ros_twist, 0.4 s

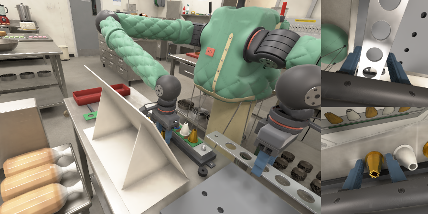R 574 178 856, 1 0 -100, 5 -100 0, 44. L 489 496 964, 0 0 -100, 100 5 0, 52. Camera 888 602 1273, -50 -73 -47, -84 53 7

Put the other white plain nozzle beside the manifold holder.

right_twist: {linear: {x: -0.030, y: 0.016, z: 0.128}, angular: {x: 0.00, y: 0.00, z: -0.38}}
right_gripper: {position: 0.044}
left_twist: {linear: {x: 0.000, y: 0.000, z: 0.000}, angular: {x: 0.00, y: 0.00, z: 0.00}}
left_gripper: {position: 0.042}
